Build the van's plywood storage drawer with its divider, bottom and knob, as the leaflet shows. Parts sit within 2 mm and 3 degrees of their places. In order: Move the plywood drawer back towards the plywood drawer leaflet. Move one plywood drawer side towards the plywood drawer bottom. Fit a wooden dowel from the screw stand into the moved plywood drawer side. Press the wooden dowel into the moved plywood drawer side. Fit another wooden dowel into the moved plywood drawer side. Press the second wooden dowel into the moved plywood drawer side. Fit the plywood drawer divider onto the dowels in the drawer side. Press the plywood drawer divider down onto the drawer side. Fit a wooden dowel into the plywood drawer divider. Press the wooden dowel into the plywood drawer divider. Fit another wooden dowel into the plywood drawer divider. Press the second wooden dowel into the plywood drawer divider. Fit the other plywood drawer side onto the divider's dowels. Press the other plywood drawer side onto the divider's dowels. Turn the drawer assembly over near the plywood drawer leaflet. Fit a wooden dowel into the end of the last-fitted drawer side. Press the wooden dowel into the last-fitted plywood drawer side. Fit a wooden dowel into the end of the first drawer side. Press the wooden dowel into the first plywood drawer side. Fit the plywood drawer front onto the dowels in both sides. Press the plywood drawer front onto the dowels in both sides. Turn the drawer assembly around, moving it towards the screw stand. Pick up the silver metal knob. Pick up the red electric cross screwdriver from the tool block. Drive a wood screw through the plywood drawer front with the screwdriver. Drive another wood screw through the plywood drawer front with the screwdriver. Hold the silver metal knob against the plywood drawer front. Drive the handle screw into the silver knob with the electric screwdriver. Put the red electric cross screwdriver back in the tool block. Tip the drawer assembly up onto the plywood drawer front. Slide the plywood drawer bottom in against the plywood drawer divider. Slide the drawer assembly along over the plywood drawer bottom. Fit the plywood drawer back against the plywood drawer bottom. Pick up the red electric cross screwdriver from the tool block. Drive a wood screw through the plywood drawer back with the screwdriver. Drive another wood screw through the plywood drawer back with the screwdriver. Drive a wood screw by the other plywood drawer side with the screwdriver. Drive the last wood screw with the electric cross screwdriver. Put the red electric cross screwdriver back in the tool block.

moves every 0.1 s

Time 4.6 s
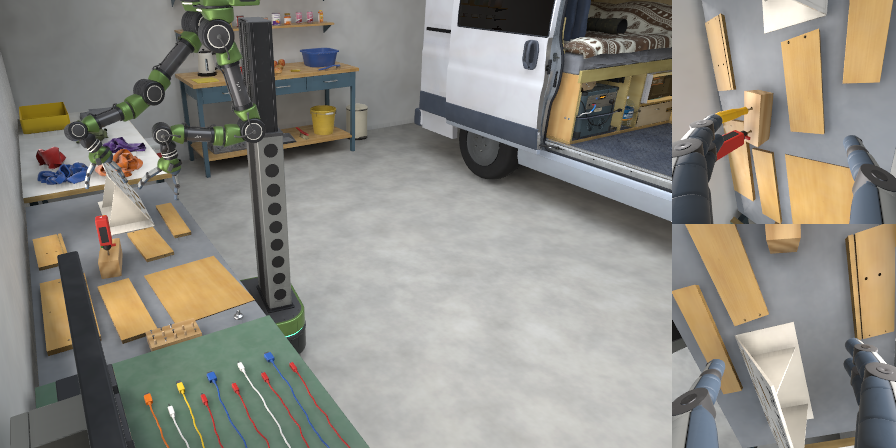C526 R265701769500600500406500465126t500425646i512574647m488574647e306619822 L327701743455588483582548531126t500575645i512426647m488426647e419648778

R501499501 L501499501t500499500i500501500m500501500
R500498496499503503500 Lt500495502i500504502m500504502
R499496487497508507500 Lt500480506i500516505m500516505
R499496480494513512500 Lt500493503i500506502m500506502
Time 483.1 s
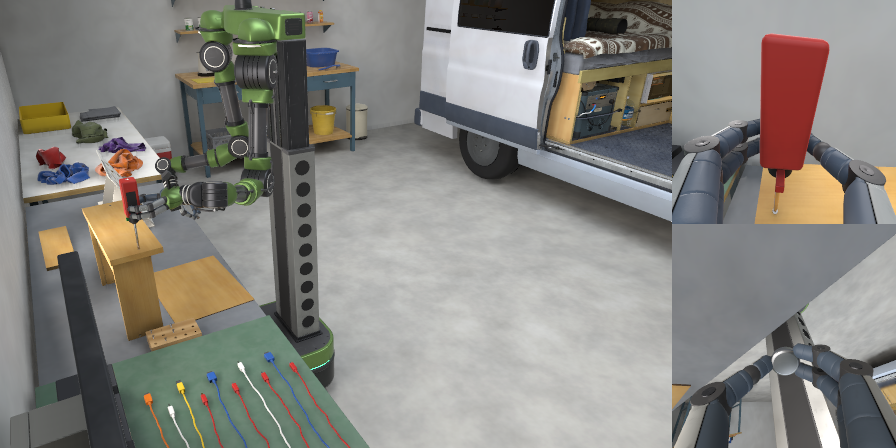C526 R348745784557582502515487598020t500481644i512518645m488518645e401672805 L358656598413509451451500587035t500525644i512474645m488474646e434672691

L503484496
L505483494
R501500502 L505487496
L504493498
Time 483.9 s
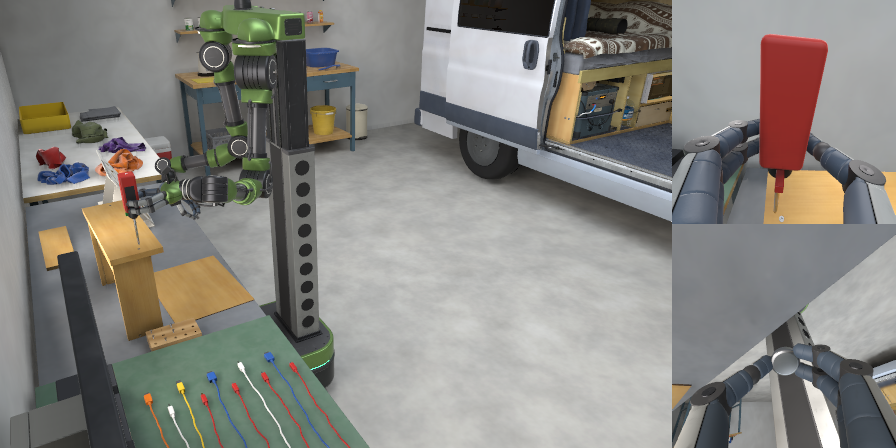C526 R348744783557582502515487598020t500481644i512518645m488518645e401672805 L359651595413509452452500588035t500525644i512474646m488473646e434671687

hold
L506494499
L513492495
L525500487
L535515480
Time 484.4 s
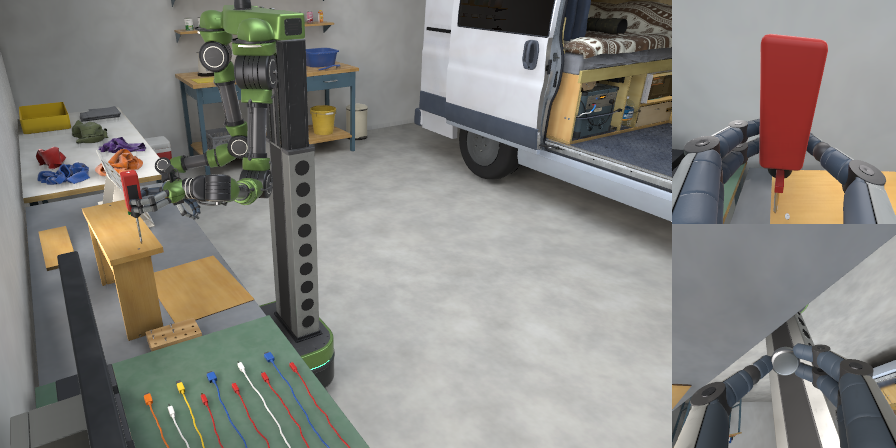C526 R348745784557582502515487598020t500481644i512518645m488518645e401672805 L363649593413509452452500588035t500525644i512474646m488473646e434671686

L536536477
L531551477
L524562483
L520567489
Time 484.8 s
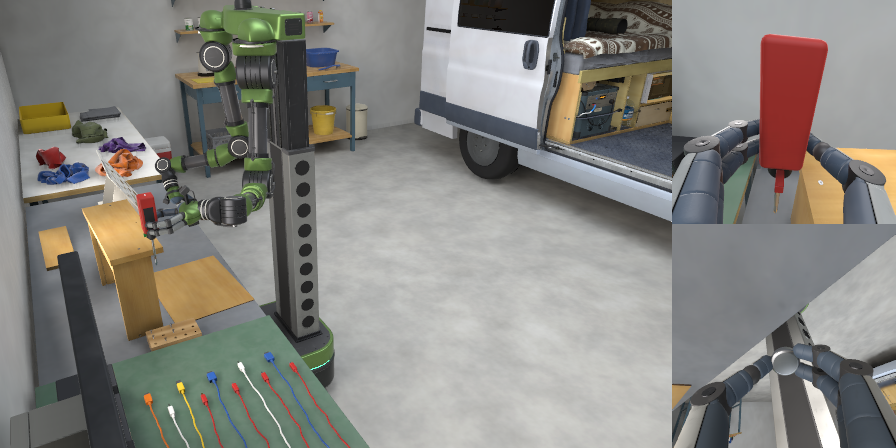C526 R348744783557582502515487598020t500481644i512518645m488518645e401672805 L374665585413509452452500588035t500525644i512474646m488473646e436670682

L519569496
Ri500466482 L518569503
L508565511
L497559518
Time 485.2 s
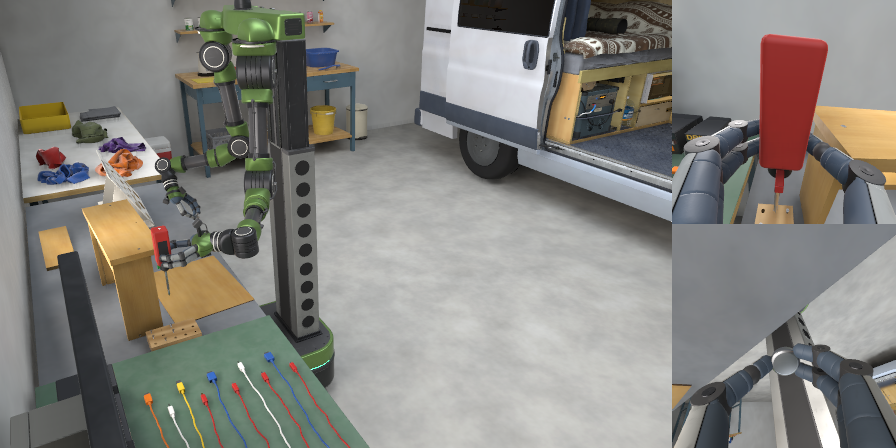C526 R348745783557582502515487598020t500481644i512518645m488518645e401672805 L380690585413509452452500588035t500525644i512474646m488473646e438670681

L487548520
L483537518
L486531512
L492529507
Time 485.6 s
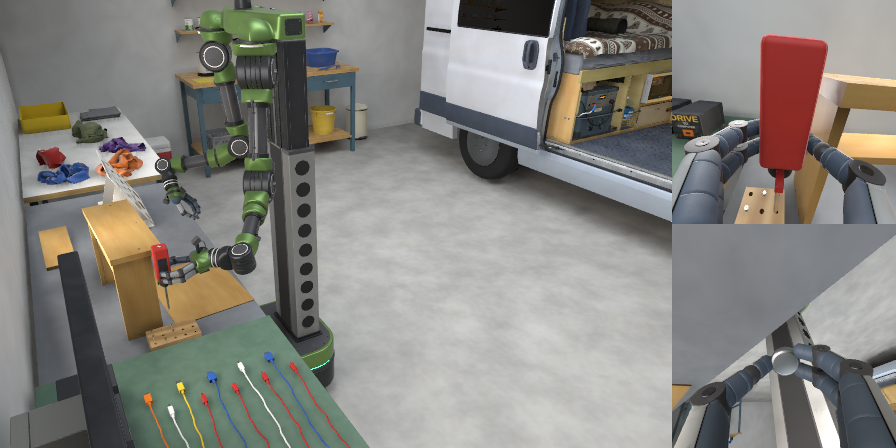C526 R348745784557582502515487598020t500481644i512518645m488518645e401672805 L375706590413509452452500588035t500525644i512474646m488473646e436670683

L498526503
L500521501
L501513501
L501506501
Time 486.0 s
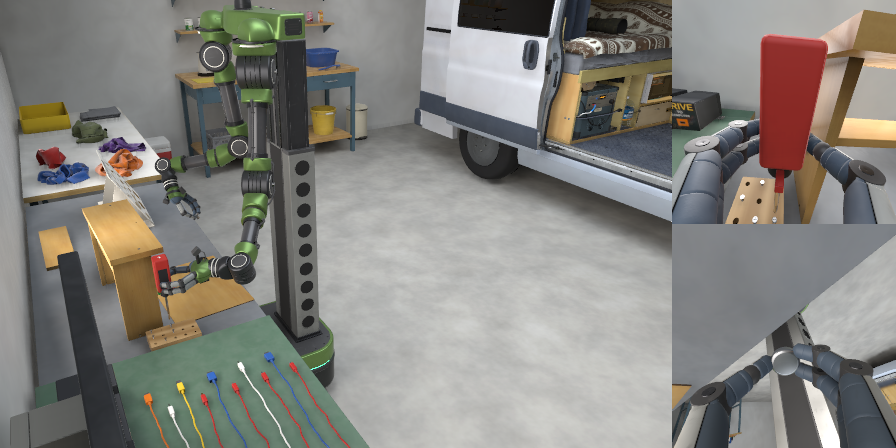C526 R348745783557582502515487598020t500481644i512518645m488518645e401672805 L374714591413509452452500588035t500525644i512474646m488473646e436669679

hold
hold
hold
L501501502
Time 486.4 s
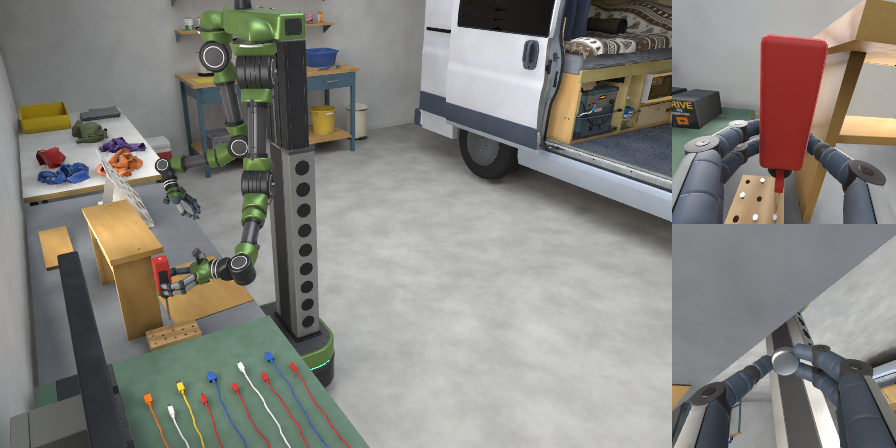C526 R348745784557582502515487598020t500481644i512518645m488518645e401672805 L374715591413509452452500588035t500525644i512474646m488473646e436669679

L502504502
L502505502
L501504501
L500504502
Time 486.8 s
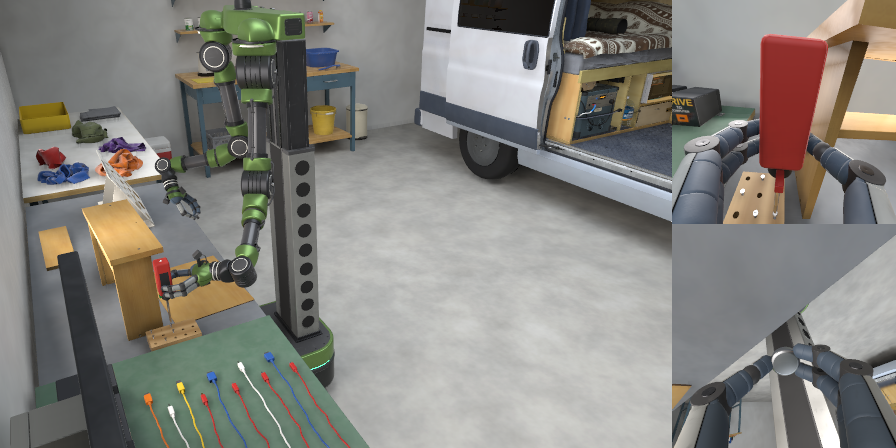C526 R348745783557582502515487598020t500481644i512518645m488518645e401672805 L374717591413509452452500588035t500525644i512474646m488473646e436669678

L500504501
L501504502
L501503501
hold
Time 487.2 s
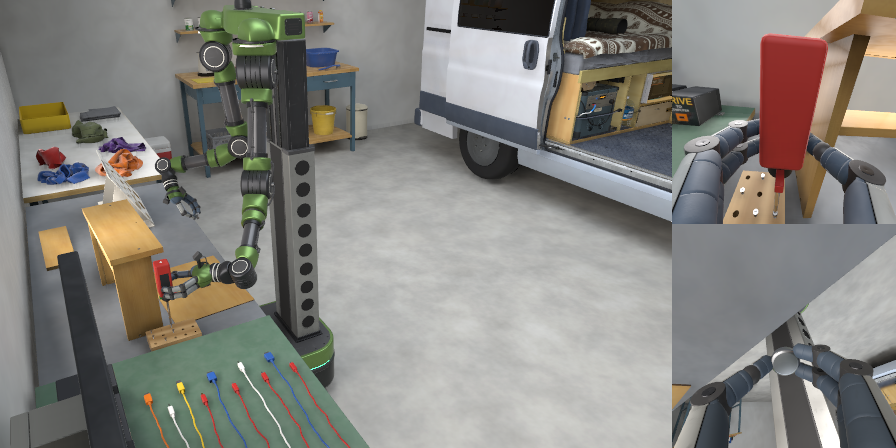C526 R348745784557582502515487598020t500481644i512518645m488518645e401672805 L374718591413509452452500588035t500525644i512474646m488473646e436668676

hold
L500502501
hold
hold
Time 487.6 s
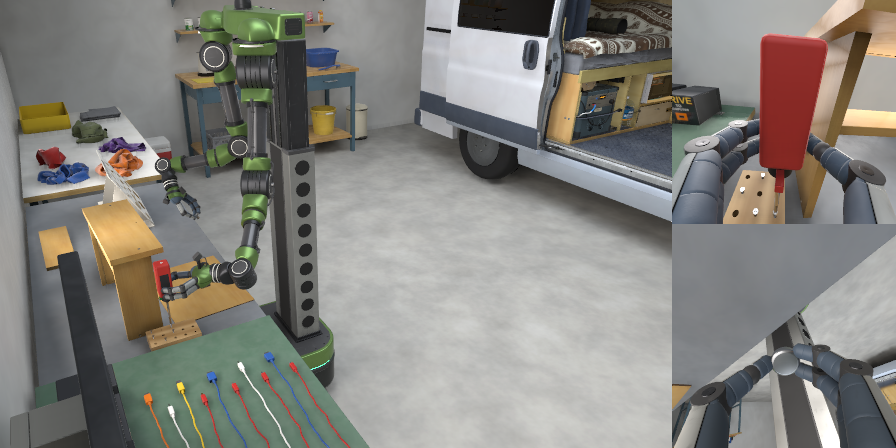C526 R348745784557582502515487598020t500481644i512518645m488518645e401672805 L374718591413509452452500588035t500525644i512474646m488473646e436668676

hold
hold
L501495502
L501488502
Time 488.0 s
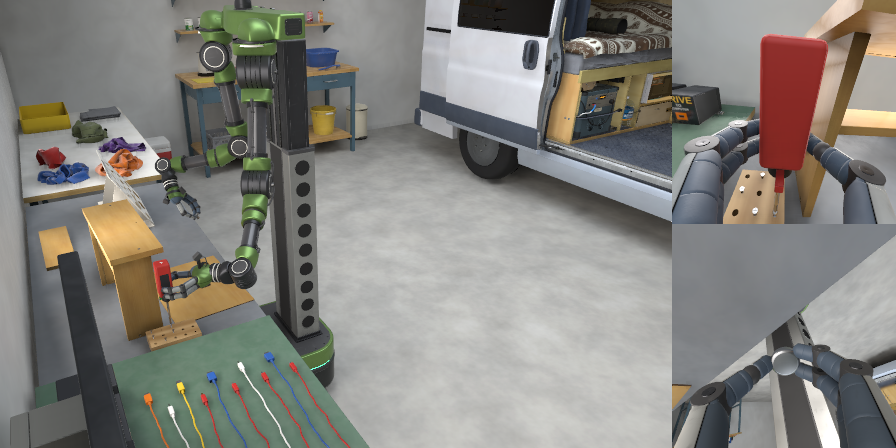C526 R348745784557582502515487598020t500481644i512518645m488518645e401672805 L374718591413510452452500588035t500525644i512474646m488473646e436668676

L501482501
L501478501
L501473502
L500469502
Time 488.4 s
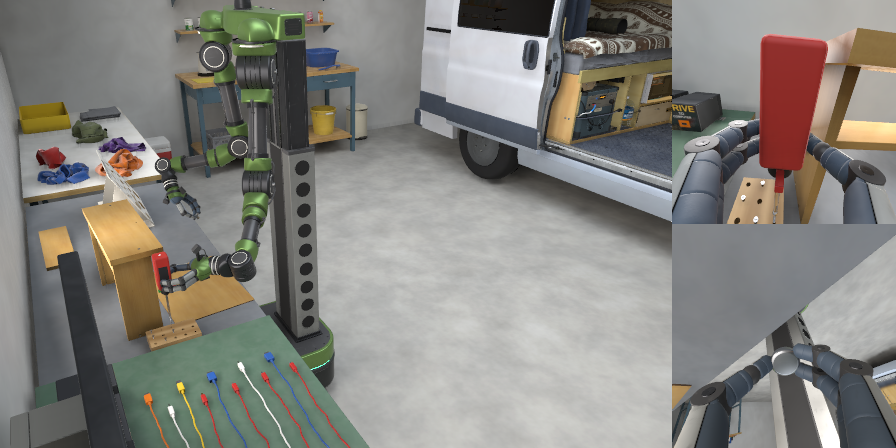C526 R348745783557582502515487598020t500481644i512518645m488518645e401672805 L374712591413510452452500588035t500525644i512474646m488473646e436670681

L500469502
L500473501
L501483501
L501490501
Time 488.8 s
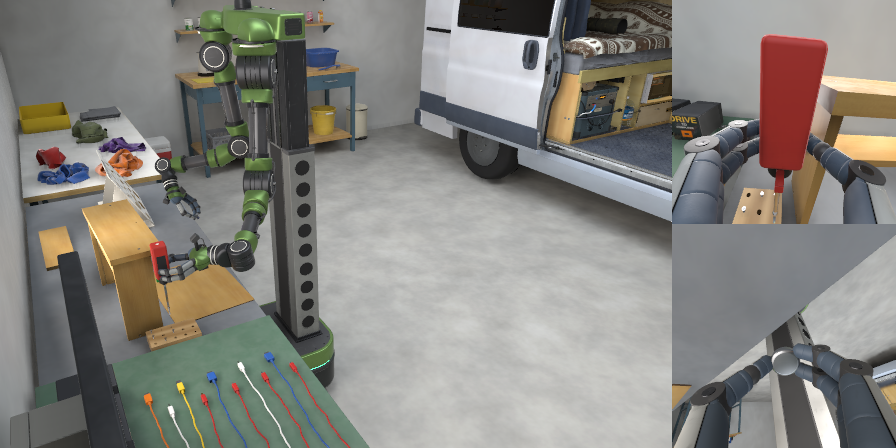C526 R348745784557582502515487598020t500481644i512518645m488518645e401672805 L374703591413510452452500588035t500525644i512474646m488473646e436671685

hold
hold
hold
R501494491500499501500 L508499500499499494500
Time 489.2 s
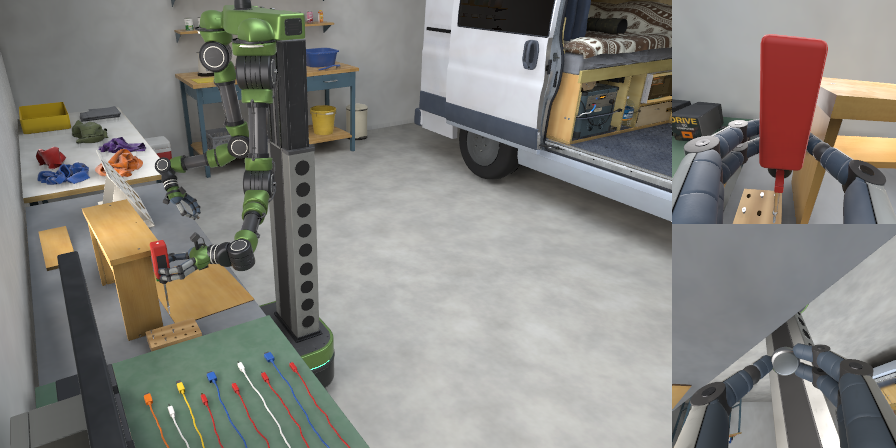C526 R348744783557582502515487598020t500481644i512518645m488518645e401672805 L375702591413510452452500588035t500525644i512474646m488473646e437671685

R501488479499497503500 L516499499499498487500
R500480463499494505500 L526498499498496479500
R500474452498493506500 L533497499498494474500
R500468442498491507500 L537496500498492471500
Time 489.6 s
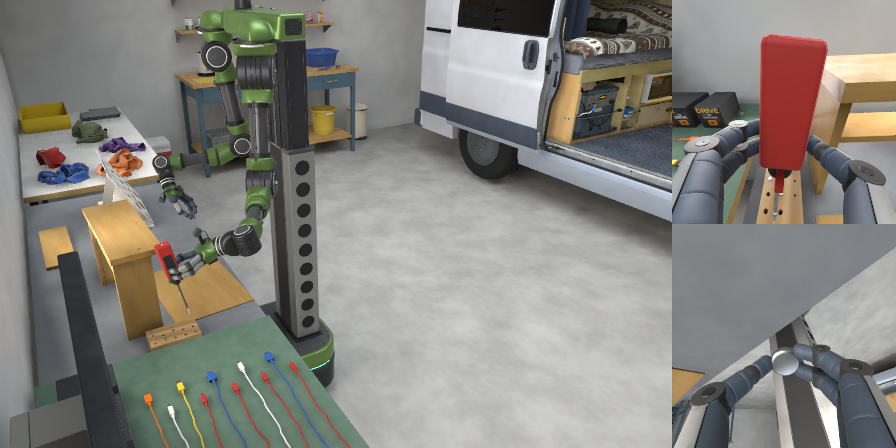C526 R347739772553585505510488599020t500481644i512518645m488518645e402672808 L382702590419527448450512586035t500525644i512474646m488473646e438672690

R500465436497491508500 L538496502498491470500
R500463433497491508500 L536495505497490470500
R500463432497491508500 L533494509496490470500
R501463432497490508500 L526495515495491470500
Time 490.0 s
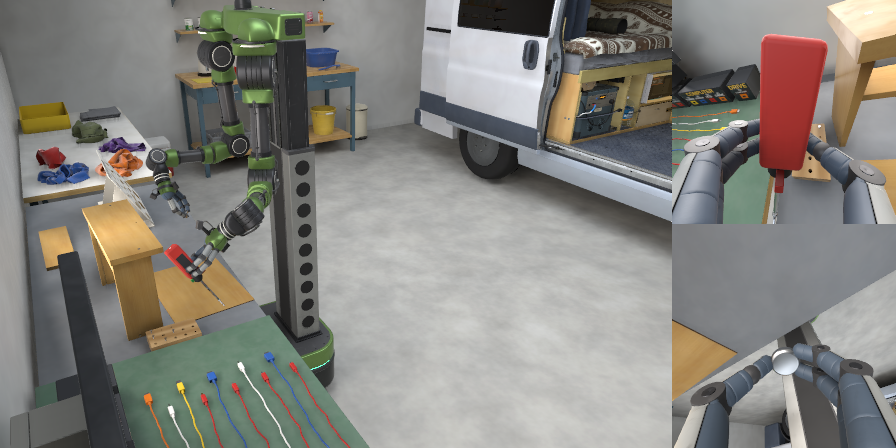C526 R347725746542590510498490600020t500481644i512518645m488518645e394673810 L397702592443554438449537578035t500525644i512474646m488473646e438673698

R501463431497490508500 L518495520494493469500
R500462431497490509500 L507498526493497469500
R500462432497491509500 L498502531493502470500
R500462432497491508500 L489507535492507471500
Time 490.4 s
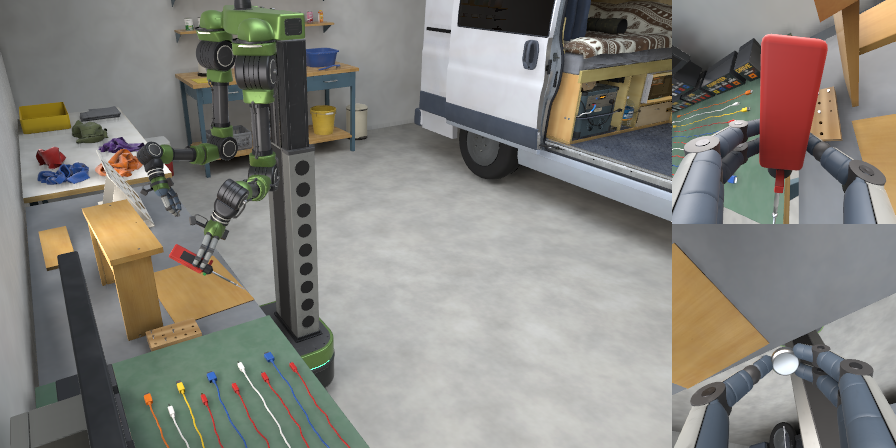C526 R347712722530595512486492599020t500481644i512518645m488518645e382674801 L399703601468566432466559573035t500525644i512474646m488473646e438674708

R501463433498491508500 L483510535492511472500
R501463432498490508500 L480512534491514473500
R501463433498490508500 L479513531491516474500
R501463433497490508500 L480514528490516475500
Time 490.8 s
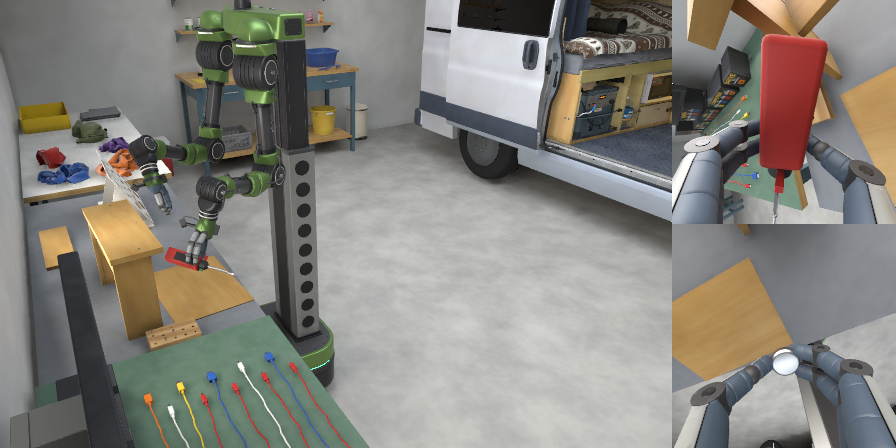C526 R347700698520597513475492596020t500481644i512518645m488518645e372670782 L392708612479567429500573568035t500525644i512474646m488474646e441673715

R501462433497490509500 L482513524489516476500
R500463434497490509500 L484511520488516476500
R500462434497490509500 L486508516487516476500
R500463434497490508500 L488505511485515477500
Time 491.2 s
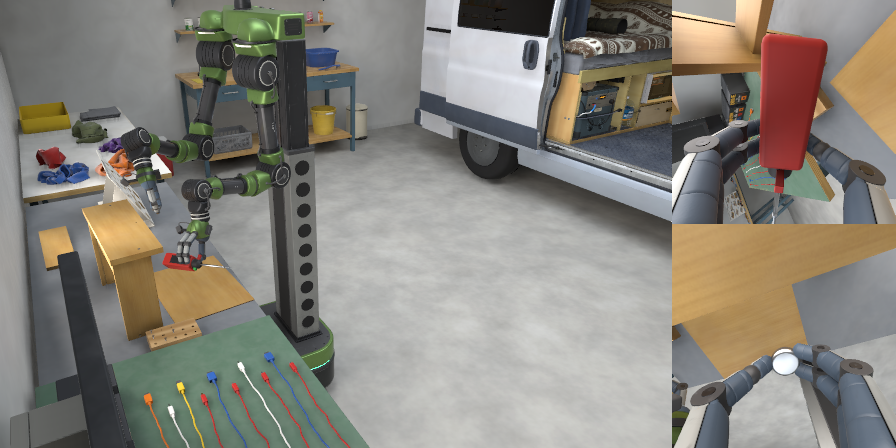C526 R346687674507599512464491593020t500481644i512518645m488518645e367661761 L387712618484561423535577554035t500525644i512474646m488474646e445673717

R501463434497491508500 L490502507484514477500
R501466439498491508500 L491498505482512478500
R501469446498492507500 L492494504480512478500
R501475460498494506500 L494492505479512479500
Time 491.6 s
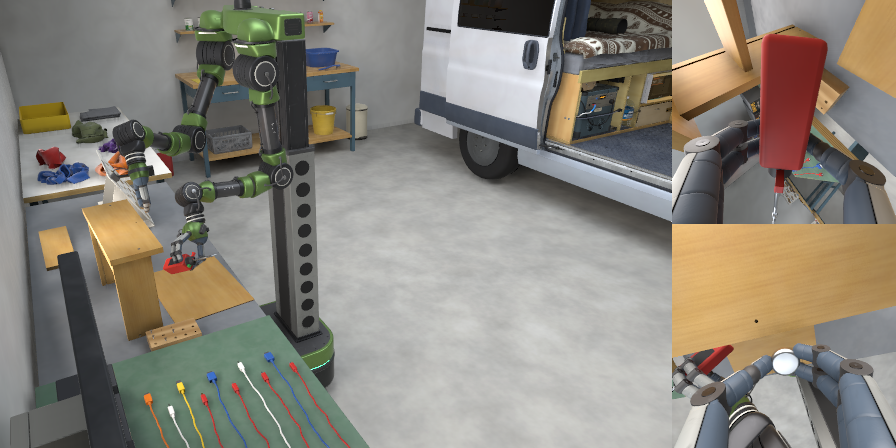C526 R346676652497599511455489589020t500481644i512518645m488518645e365647742 L383711619486547413563572529035t500525644i512474646m488473646e448673715

R501482472498496504500 L495493506479512480500
R500490486 L496497510479513480500
R500495495499499501500 L496502514479514480500
L494508518480515481500
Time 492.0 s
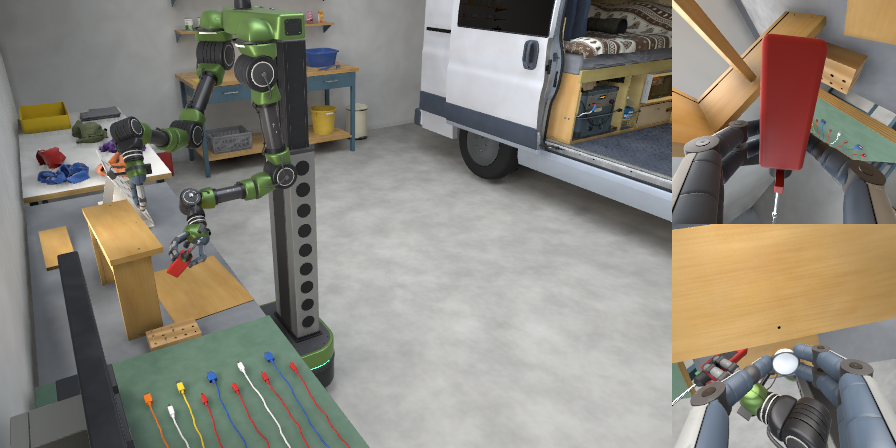C526 R346673646494599510453489588020t500481644i512518645m488518645e364641736 L381711621481528406582558501035t500525644i512474646m488473646e452672715

L492513519480516482500
L488518519480517483500
L483520519479518484500
L478521519479520487500
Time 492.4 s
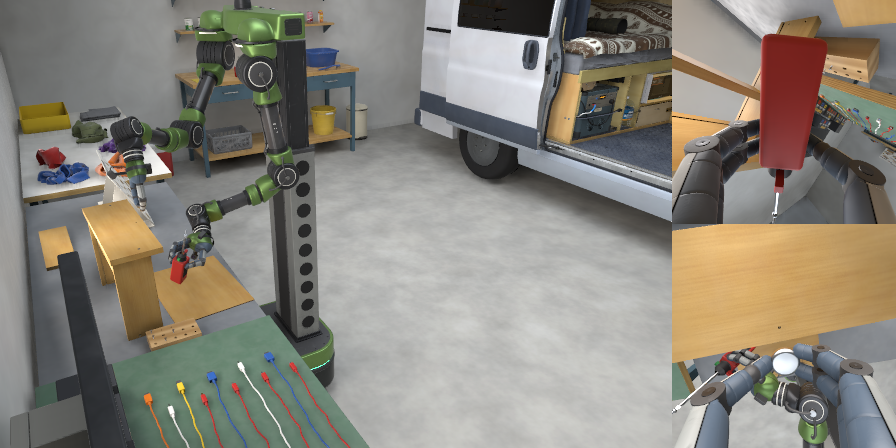C526 R346672646494599510453489588020t500481644i512518645m488518645e365641735 L377716627468512406589539475035t500525644i512474646m488473646e455672714

L472520520479521489500
L467521523480523491500
L463522526482525492500
L461524529484527493500
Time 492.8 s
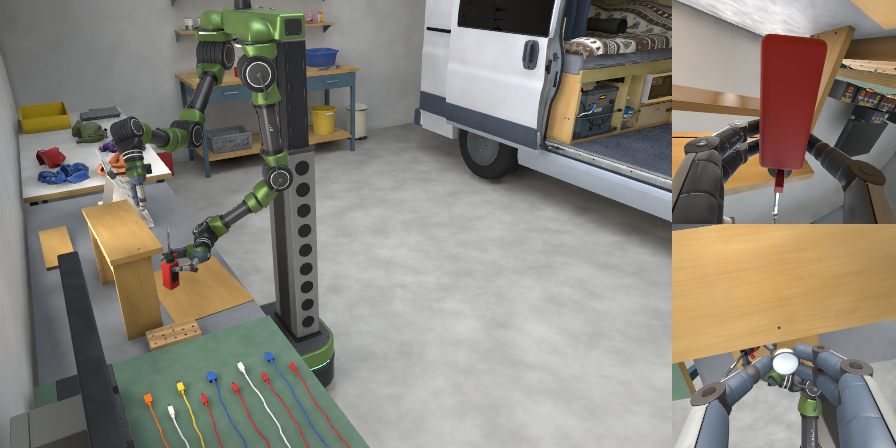C526 R346673646494599510453489588020t500481644i512518645m488518645e365641736 L364725636441494420579516440035t500525644i512473646m488473646e450673711

L460525532486527494500
L462525532489526495500
L464523529492523495500
L468515516495516496500
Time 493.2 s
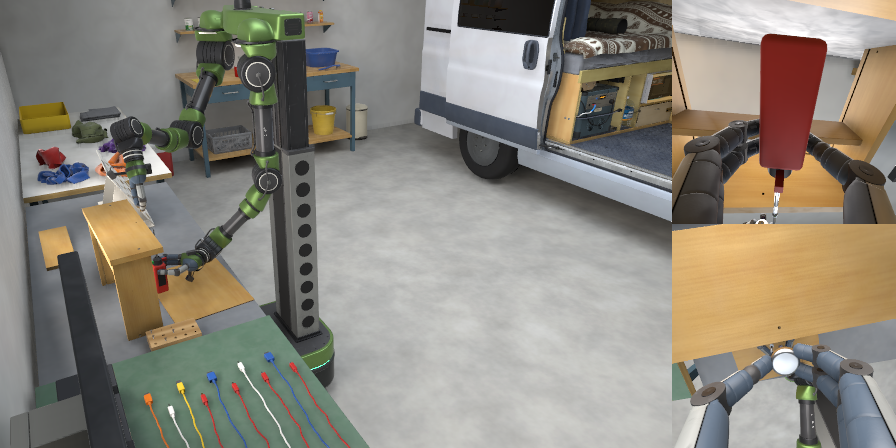C526 R346673646494599510453489588020t500481644i512518645m488518645e365641736 L350734646419489442558502418035t500525644i512473646m488473646e440674708

L472507502498509498500
L477501493
L481499490
L488499493
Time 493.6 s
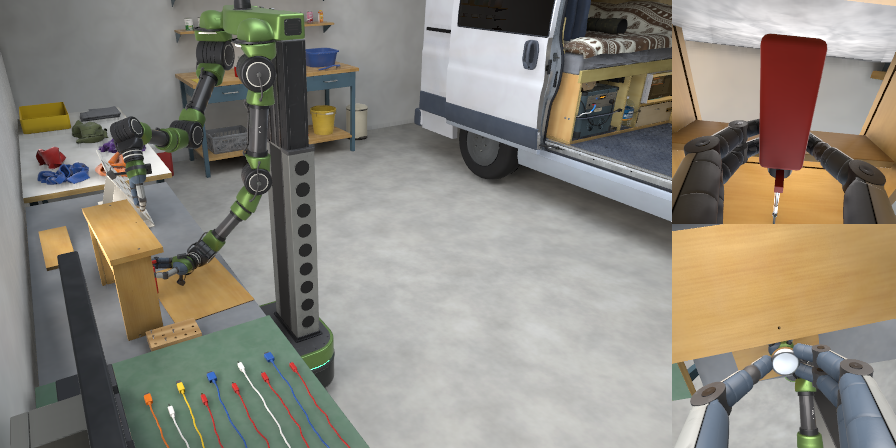C526 R346673646494599510453489588020t500481644i512518645m488518645e365641736 L341735644416489447553501415035t500525644i512473646m488473646e432673705

L493498496
hold
hold
Lt500459476i500536484m500536484
hold
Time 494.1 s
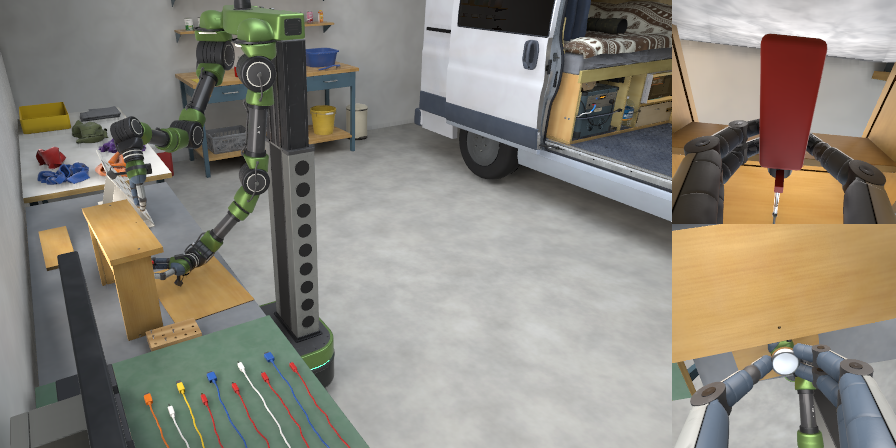C526 R346673646494599510453489588020t500481644i512518645m488518645e365641736 L340735643416490447554501416035t500525644i512474646m488473646e430673705

hold
L501499501499500500500
hold
R500498503
L500498502
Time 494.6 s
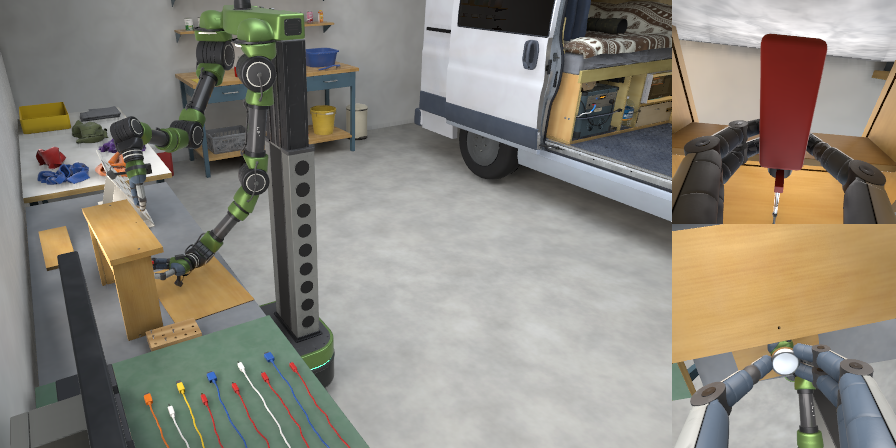C526 R346672646494599510453489588020t500481644i512518645m488518645e365641736 L340735643416489447554500416035t500525644i512474646m488473646e429673704

hold
hold
hold
R496505499499500500500 L500497501500500499500
R491511496498500500500 L499495500
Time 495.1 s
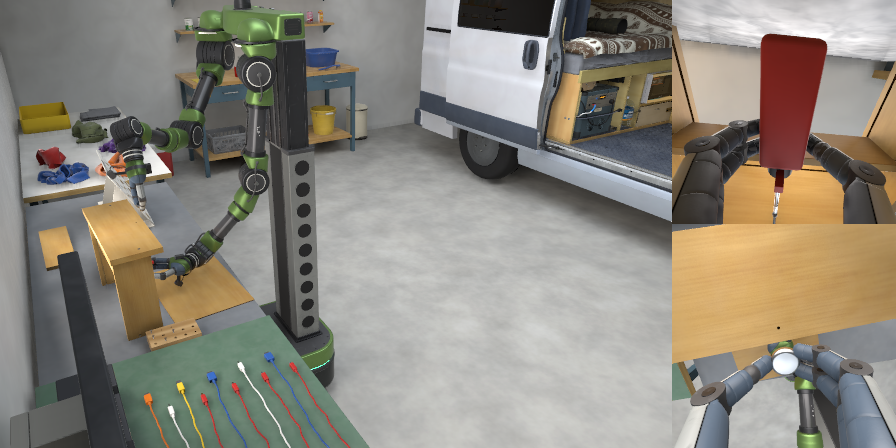C526 R346673646494599509453489588020t500481644i512518645m488518645e364641736 L340735644416490447554500416035t500525644i512474646m488473646e430673705

R487515494497500500500
R487516494496500500500
R490515497
R495513499
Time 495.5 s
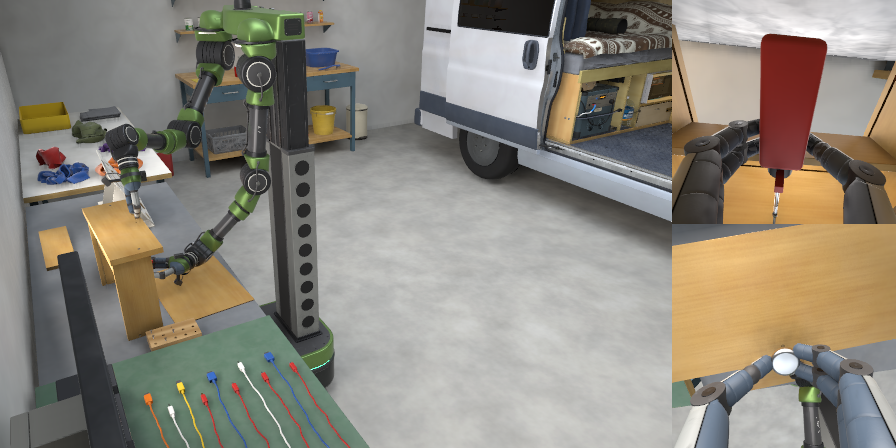C526 R341679643495600506453492588020t500481644i512518645m488518645e363641736 L340734643416490447554500416035t500525644i512474646m488473646e431673705

R499510501
R500507502
hold
hold
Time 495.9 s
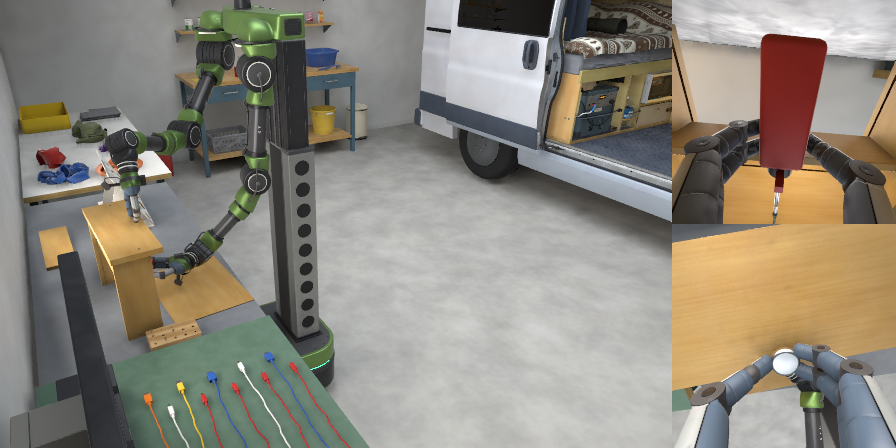C526 R341681643494600505453493588020t500481644i512518645m488518645e362641737 L340734643416490447554500416035t500525644i512474646m488473646e431673705

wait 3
R501501502
hold
L499499501
hold
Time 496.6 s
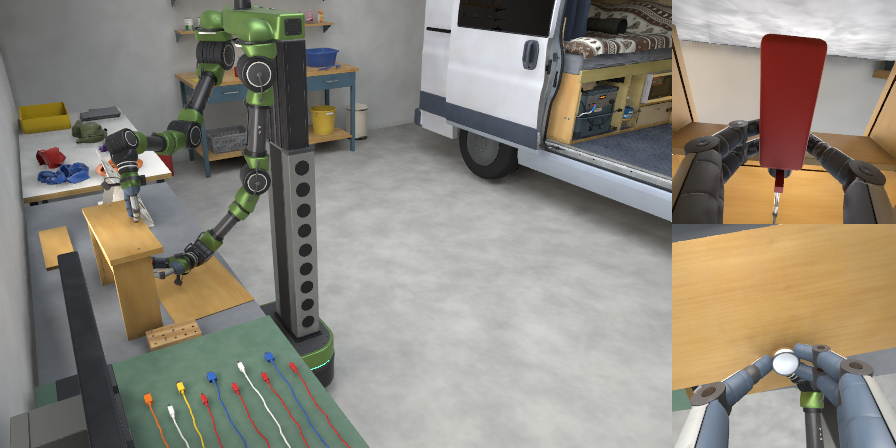C526 R341681643494600505453493588020t500481644i512518645m488518645e362641737 L340734643416490447554500416035t500525644i512474646m488473646e430673705

hold
hold
hold
L501495501
L501492500
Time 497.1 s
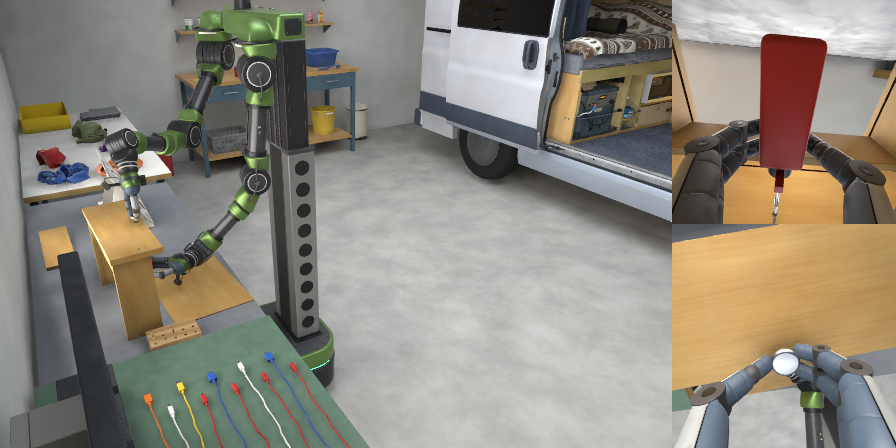C526 R340681643494600505453493588020t500481644i512518645m488518645e362641737 L340734643416490447554500416035t500525644i512474646m488473646e430673705

L501491500
L501492501
L501493501
L500493501
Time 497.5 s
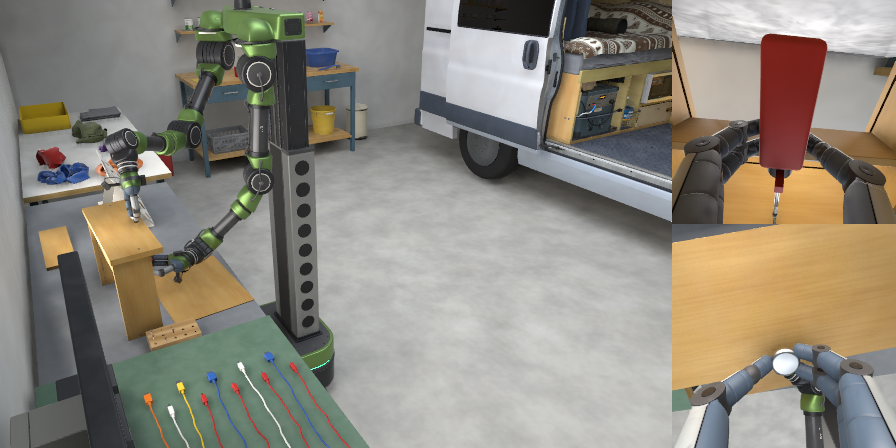C526 R341681643494600505453493588020t500481644i512518645m488518645e362641737 L340731643416490447554500416035t500525644i512474646m488473646e433674706

L500495501
hold
hold
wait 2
Rt500540476i500466481 L501494501
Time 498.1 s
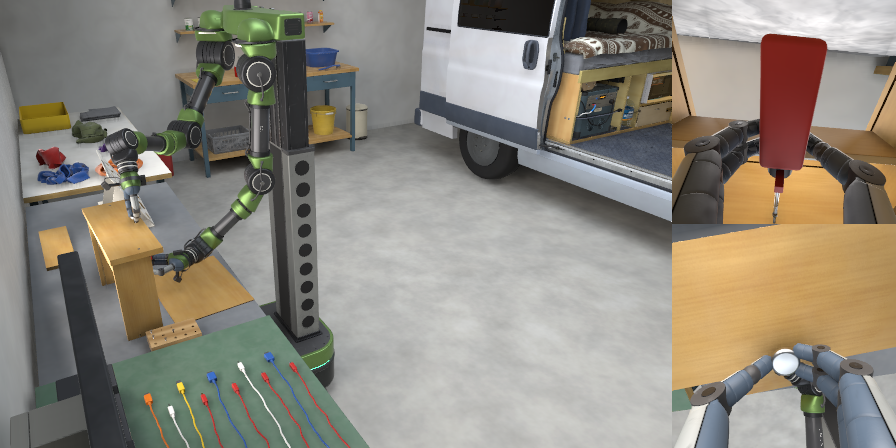C526 R340681643494600505453493588020t500481644i512518645m488518645e362641737 L340731643416490447554500416035t500525644i512474646m488473646e434674706

L501490501
R501501502 L501489501
L500490501
L500492501
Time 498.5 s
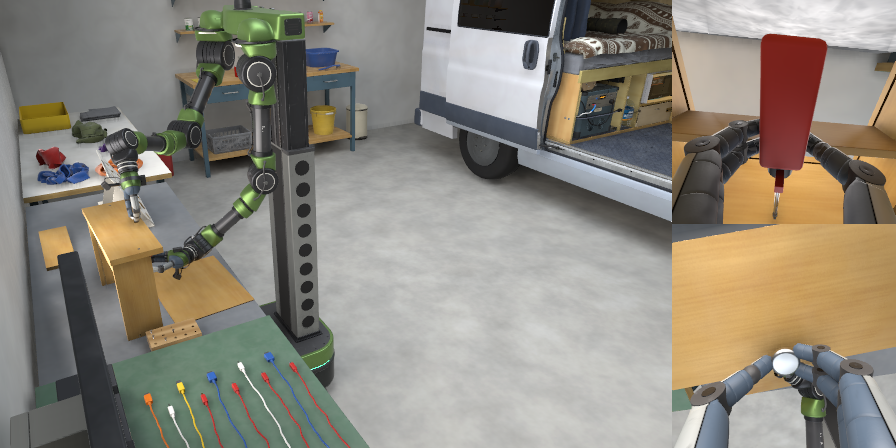C526 R341681643494600505453493588020t500481644i512518645m488518645e362641737 L340728643416490447554500416035t500525644i512474646m488473646e437674707

L500493502
hold
hold
hold
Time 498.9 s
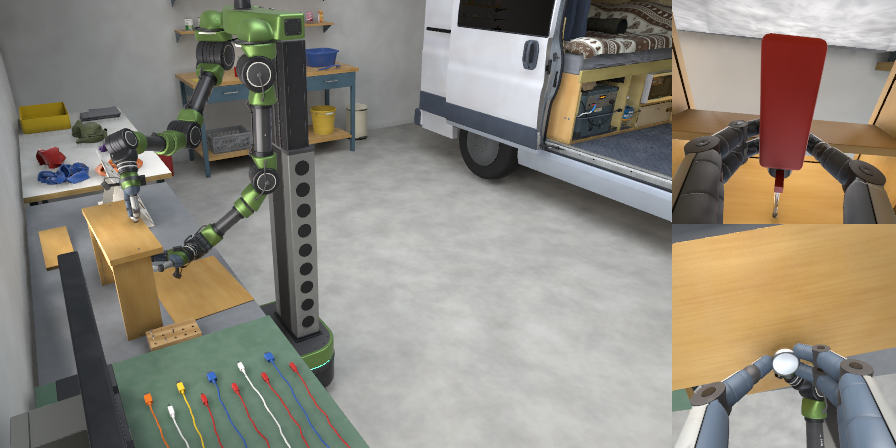C526 R340681643494600505453493588020t500481644i512518645m488518645e362641737 L340727643416491447554500416035t500525644i512474646m488473646e438674707

L500496501
hold
hold
hold
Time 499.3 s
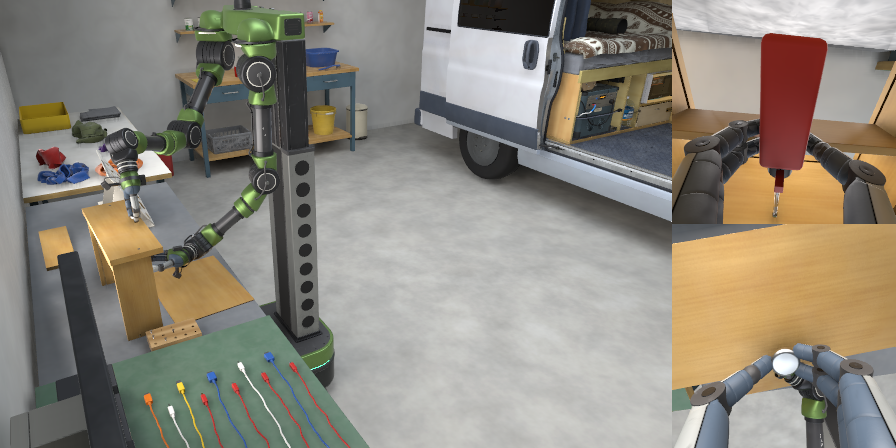C526 R341681643494600505453493588020t500481644i512518645m488518645e362641737 L340727643416490447554499416035t500525644i512474646m488473646e438674707

R501503503
R501504503 L500496501
hold
R500504503
